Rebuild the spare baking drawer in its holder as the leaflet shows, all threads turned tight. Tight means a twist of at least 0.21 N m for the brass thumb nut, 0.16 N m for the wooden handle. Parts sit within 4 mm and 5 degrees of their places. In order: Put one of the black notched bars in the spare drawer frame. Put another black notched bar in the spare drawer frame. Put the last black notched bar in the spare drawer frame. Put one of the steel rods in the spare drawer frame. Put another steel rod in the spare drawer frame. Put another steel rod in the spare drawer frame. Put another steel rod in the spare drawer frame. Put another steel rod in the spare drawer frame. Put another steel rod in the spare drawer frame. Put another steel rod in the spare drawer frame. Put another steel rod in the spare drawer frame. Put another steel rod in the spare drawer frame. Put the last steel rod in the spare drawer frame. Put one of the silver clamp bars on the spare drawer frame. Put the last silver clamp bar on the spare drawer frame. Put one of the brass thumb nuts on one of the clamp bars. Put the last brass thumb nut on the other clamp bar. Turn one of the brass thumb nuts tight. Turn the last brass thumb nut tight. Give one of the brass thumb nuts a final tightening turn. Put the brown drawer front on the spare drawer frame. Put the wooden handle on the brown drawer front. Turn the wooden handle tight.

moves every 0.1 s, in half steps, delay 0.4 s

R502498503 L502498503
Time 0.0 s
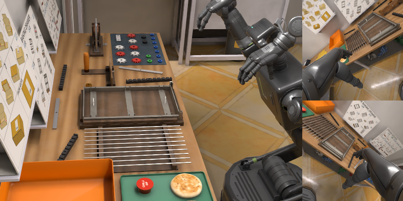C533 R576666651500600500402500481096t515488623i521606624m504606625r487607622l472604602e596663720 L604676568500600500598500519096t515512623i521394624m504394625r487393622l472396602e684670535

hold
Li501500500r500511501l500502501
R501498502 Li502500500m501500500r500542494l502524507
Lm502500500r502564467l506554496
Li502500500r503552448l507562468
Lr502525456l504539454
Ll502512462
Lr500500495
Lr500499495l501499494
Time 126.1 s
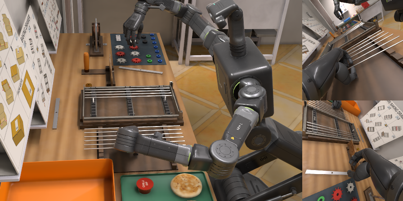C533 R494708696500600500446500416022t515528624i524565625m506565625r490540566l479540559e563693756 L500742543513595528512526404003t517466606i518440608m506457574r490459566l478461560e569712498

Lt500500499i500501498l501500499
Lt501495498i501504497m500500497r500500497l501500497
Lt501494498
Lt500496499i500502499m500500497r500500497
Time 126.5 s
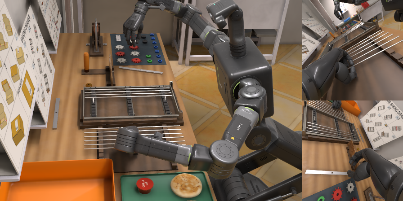C533 R494708696500600500446500416022t515528624i524565625m506565625r490540566l479540559e563693756 L500742543513595528513526404000t517465606i519446608m506457574r490459566l478461560e569712498

L503494500t500496499i500503499m500500497r500500497l500500498
L503478500m500500497l501500498e497486500
L503460500i501504498m500500497r500500497l501499498
L502446499t501495498m500500497r500500497l501499498
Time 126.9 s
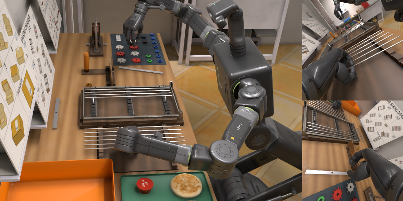C533 R494708696500600500446500416022t515528624i524565625m506565625r490540566l479540559e563693756 L500742543513595528513526404000t518463606i520448607m506457571r490459563l479461557e569712498

L501442502i501505497m500500497l500500498
L499438516498500501500m500500497r500499497l500500498
L497444532496500501500l500500498
L497462561493500501500m500499498
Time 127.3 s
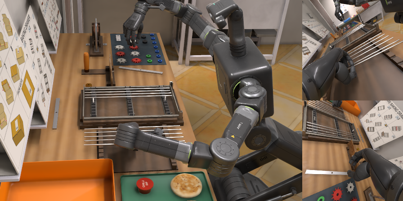C533 R494708696500600500446500416022t515528624i524565625m506565625r490540566l479540559e563693756 L501737543513595528512526404000t518463606i519448608m506457568r490459560l479460555e569710498

L492482585492500499500e469488519
L491496603490500500500r499499499l500499499e461488525
L489498610490500500500e450488534
L490498614490500500500e446488542
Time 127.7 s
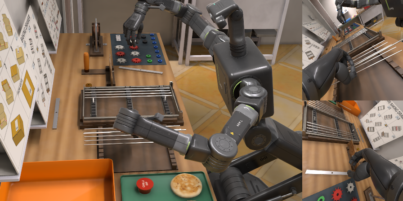C533 R494708696500600500446500416022t515528624i524565625m506565625r490540566l479540559e563693756 L500725548513596526512524404000t518463606i519448608m506457564r490459557l479460552e566707499

L490498614487500500500e444486549
L492496613488500501500e442482555
L492498613490500500500e441482561
L490498611490500500500
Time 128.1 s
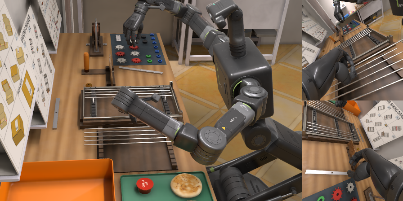C533 R494708696500600500446500416022t515528624i524565625m506565625r490540566l479540559e563693756 L497725569514597518512517402000t518463606i519448608m506456563r490458556l479459551e558704504

L488498611488500501500
L489498597490500500500
L494502581493500501500
L498516552496498501500e478494540
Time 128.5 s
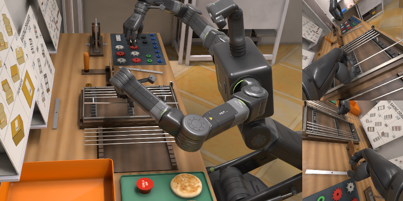C533 R494708697500600500446500416022t515528624i524565625m506565625r490540566l479540559e563693756 L494725593514598510512508401000t518463606i519448608m506456563r490458556l478459551e546701515

L499526528
L500520510
hold
hold
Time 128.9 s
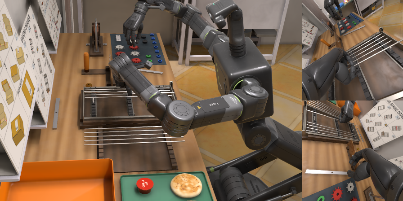C533 R494708697500600500446500416022t515528624i524565625m506565625r490540566l479540559e563693756 L492726612515599503512501401000t518463606i519448608m506456563r490458556l478459551e536698530

hold
L503498498498500501500
hold
Lt500496498m500499499r500499499l500499500
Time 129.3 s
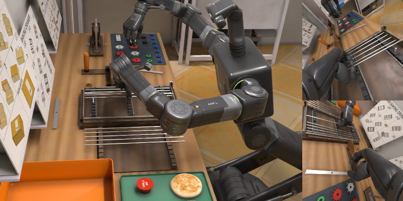C533 R494708696500600500446500416022t515528624i524565625m506565625r490540566l479540559e563693756 L491729615515599502513500401000t518463606i519448608m506456563r490458556l478459551e534698532

hold
hold
hold
L502496496
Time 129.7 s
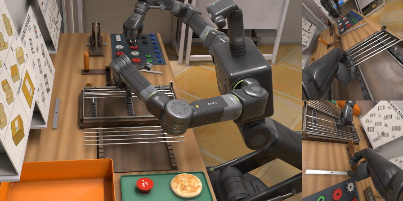C533 R494708697500600500446500416022t515528624i524565625m506565625r490540566l479540559e563693756 L492729614514599502513500401000t518463606i519448608m506456563r490458556l478459551e534698532

hold
hold
hold
L501508507502502499500
L500518513502506496500
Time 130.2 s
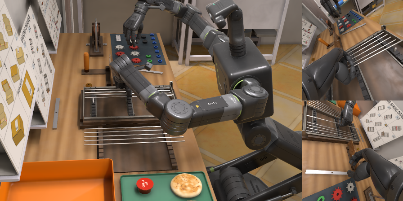C533 R494708697500600500446500416022t515528624i524565625m506565625r490540566l479540559e563693756 L492729614514599502513500401000t518463606i519448608m506455562r490457556l478458551e534698532

L500524513
L502522506
L502520499
L503518498
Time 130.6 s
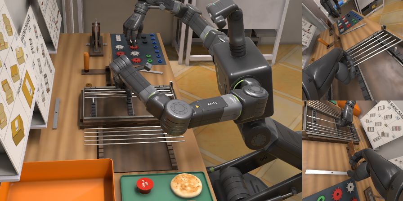C533 R494708697500600500446500416022t515528624i524565625m506565625r490540566l479540559e563693756 L491731615515599502512500401000t518463606i519448608m506455562r490457556l478458551e534698532

hold
L502502499t500497499i501504497
Lt500499500i500502499
Lt500501500i500499500
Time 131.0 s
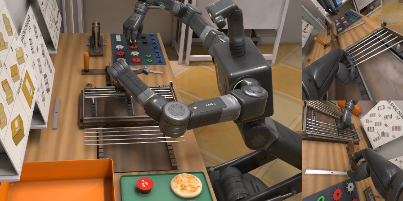C533 R494708697500600500446500416022t515528624i524565625m506565625r490540566l479540559e563693756 L491736616516599502510500400000t518463606i519448608m506455562r490457556l478458551e533702534

Lt500502500
Lt500502500i500498500
Lt500503500i499495500m500500501r500500501l500500501
Lt500505501i499492500m500501505r500502504l501502503
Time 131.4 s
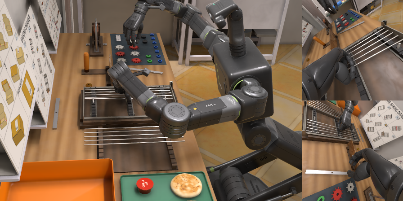C533 R494708697500600500446500416022t515528624i524565625m506565625r490540566l479540559e563693756 L491737617516599502510500401000t518463606i519448608m506455562r490457556l478458551e533702534

Lt500503500m500502507r500501503l501503504
Lt500501500m500502507r500502506l500501504
Lm500500506r500501505l500501502
Lm500500505r500500504l500500502
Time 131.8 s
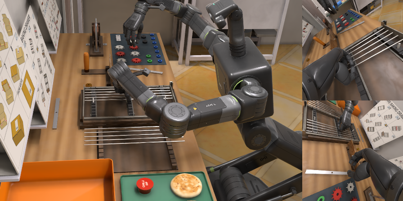C533 R494708697500600500446500416022t515528624i524565625m506565625r490540566l479540559e563693756 L491737616516599502510500401001t518466606i519444608m506455563r490457556l478458551e533702534

Lm500500502r500500502
Lm500500502r500500502l501500502
hold
Lr500500502l500500502
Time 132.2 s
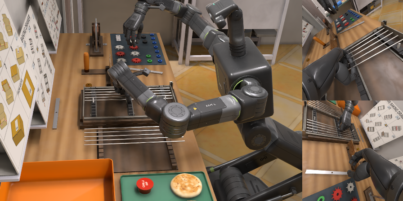C533 R494708697500600500446500416022t515528624i524565625m506565625r490540566l479540559e563693756 L491737616516599502510500400005t518467606i518439608m506457571r490460563l478460556e533702534

Ll500500502
hold
L502494496
L500478487502500499500
L499462476503500500500
L502468450506500501500e517490466
L509486424508500501500e531502443
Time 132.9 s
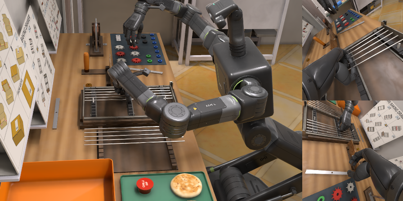C533 R494708697500600500446500416022t515528624i524565625m506565625r490540566l479540559e563693756 L491737616516599502510500400005t518467606i518439608m506457574r490459566l478461559e533702534

L513498399510498500500
L514498388513498500500
L514500385513500500500
L515500382513500500500e558516435
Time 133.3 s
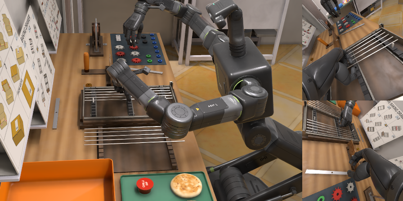C533 R494708697500600500446500416022t515528624i524565625m506565625r490540566l479540559e563693756 L491731609516599505510503401005t518467606i518439608m506457574r490459566l478461559e535701530

L513500383511498501500e559512442
L514500385511498501500e553512451
L514502385512500499500e552512459
L514502388512500499500e547508466
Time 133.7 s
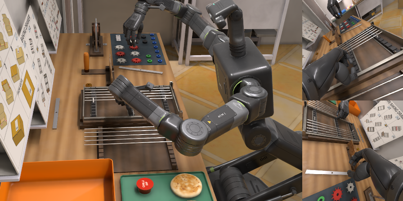C533 R494708696500600500446500416022t515528624i524565625m506565625r490540566l479540559e563693756 L494732587515598514511512401005t518467606i518439608m506457574r490459566l478461559e546705515

L513502399510500500500
L512506417508500501500
L507520444
L505530471
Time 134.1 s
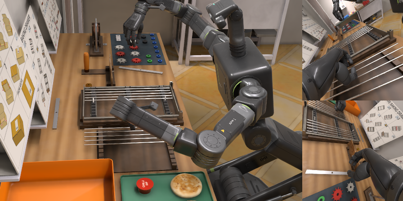C533 R494708696500600500446500416022t515528624i524565625m506565625r490540566l479540559e563693756 L497732563514596522512521403005t518467606i518439608m506457574r490459566l478461559e559708504

L503524490500500500500
hold
hold
hold
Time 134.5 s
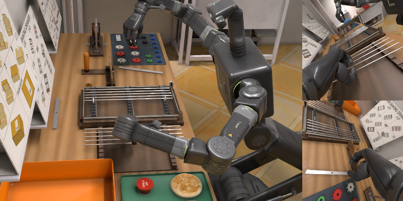C533 R494708696500600500446500416022t515528624i524565625m506565625r490540566l479540559e563693756 L499735548513595528512526404005t518467606i518439608m506457574r490459566l478461559e566710499

hold
hold
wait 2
L501498502
hold
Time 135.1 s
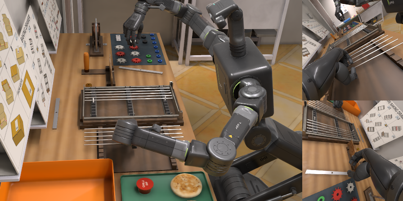C533 R494708696500600500446500416022t515528624i524565625m506565625r490540566l479540559e563693756 L499737547513595528512526404005t518467606i518439608m506457574r490459566l478461559e566711499

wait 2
L505508504
L506516505
L506520505
L504516505
L504510505
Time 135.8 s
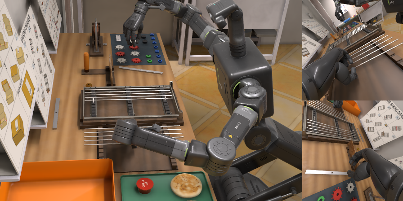C533 R494708696500600500446500416022t515528624i524565625m506565625r490540566l479540559e563693756 L499737548513595528512526404005t518467606i518439608m506457574r490459566l478461559e566711499

hold
hold
Lt500497500i500503500
L502498499t500495500i500505500
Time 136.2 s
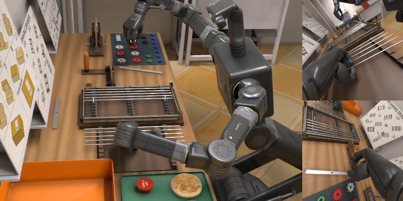C533 R494708696500600500446500416022t515528624i524565625m506565625r490540566l479540559e563693756 L500742549513595528512526404005t518467606i518439608m506457574r490459566l478461559e567713499

Li500505500
Li501505500
Li501505500
Lt500504500i501505500
Lt500501499i500501499r500500499
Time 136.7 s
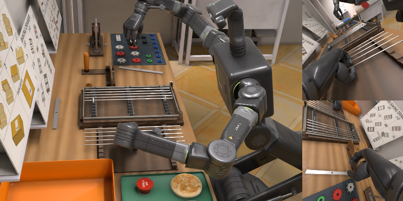C533 R494708696500600500446500416022t515528624i524565625m506565625r490540566l479540559e563693756 L500742549513595528512526404000t518464606i518442608m506457574r490459566l478461559e567713499

Lt500498498i500502497m500500497r500500497l501500498
Li500502497
Lt500495498i500504498m500500497r500500497l501500497
L503494500t500497499i500503499m500500497r500500497
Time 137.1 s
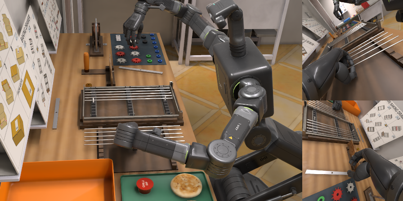C533 R494708696500600500446500416022t515528624i524565625m506565625r490540566l479540559e563693756 L500742549513595528512526404000t518465606i519447608m506457574r490459566l478461559e567713499

L503478500t501497499m500500497l501500498
L502460499t501496499i501504498m500500497r500500497l500500498
L502448499m500500497l500500498e493476501
L501444502m500500497r500500497l500500498
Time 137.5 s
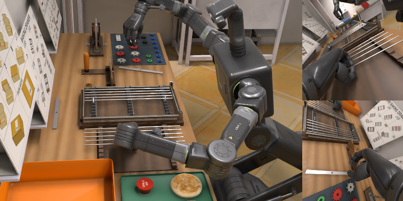C533 R494708696500600500446500416022t515528624i524565625m506565625r490540566l479540559e563693756 L500742549513595528512526404000t517463605i519448607m506456571r490460563l479461557e567713499

L500440513497500500500
L498442530497500500500m500500497r500499497l500499498
L496462556493500501500
L493482582490500500500
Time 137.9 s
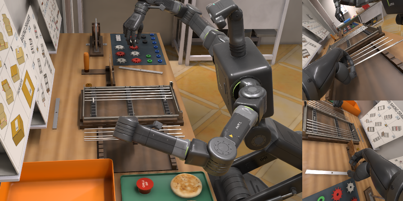C533 R494708696500600500446500416022t515528624i524565625m506565625r490540566l479540559e563693756 L500734549513595527512526404000t518463606i519448607m506456567r490460560l479461554e567710499

L490494601487500500500m500499499r499499499l500499499e456486532
L491498609487500500500e451482538
L490498611486500501500e446482545
L490498611486500501500r500498499l500499499e442482553
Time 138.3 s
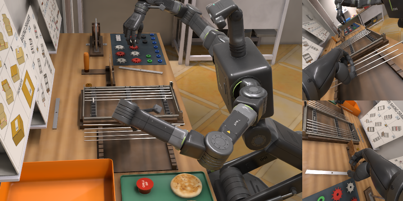C533 R494708696500600500446500416022t515528624i524565625m506565625r490540566l479540559e563693756 L499725557513596524512522403000t518463606i519448608m506456564r490459557l478460552e563706500

L489498613487498500500e439480562
L489496610487498500500e442478568
L494500596487500500500e450480566
L493504579490500500500e460486559
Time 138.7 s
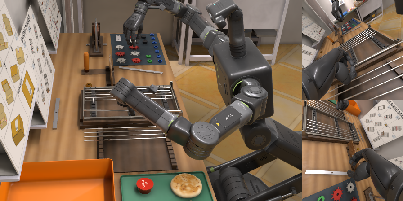C533 R494708696500600500446500416022t515528624i524565625m506565625r490540566l479540559e563693756 L496725579514598514512512401000t518463606i519448608m506455563r490458556l478459551e553703508

L496516551494500502500
L500528526
L501520507
L503506500500500500500
